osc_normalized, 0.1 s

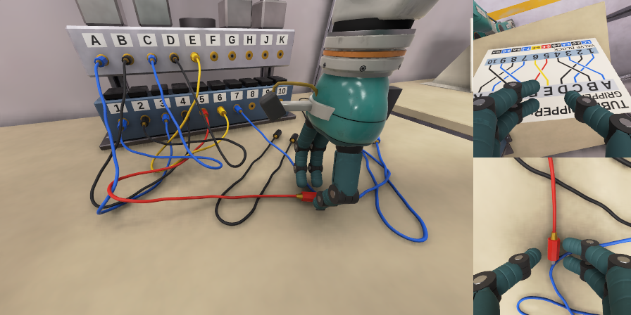R 310 -191 28, -2 -2 -100, 94 -34 -1, 23, tips 0 -21 146, 12 19 146, -12 20 147. L 264 454 362, -1 1 -100, 30 95 1, 27, tips 0 22 146, 12 -21 147, -12 -21 147. Base. Head -20 35. Camera 191 -30 199, 77 -28 -58, -34 -94 0

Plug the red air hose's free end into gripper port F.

[-0.001, -0.012, 0.051, 0.014, 0.000, 0.000, 0.59, 0.000, 0.000, 0.000, 0.000, 0.000, 0.000, 0.000, 0.000, 0.000, 0.000, 0.000, 0.000, 0.000, 0.000, 0.000, 0.58, 0.000, 0.000, 0.000, 0.000, 0.000, 0.000, 0.000, 0.000, 0.000, 0.000, 0.000, 0.000, 0.000, 0.000]
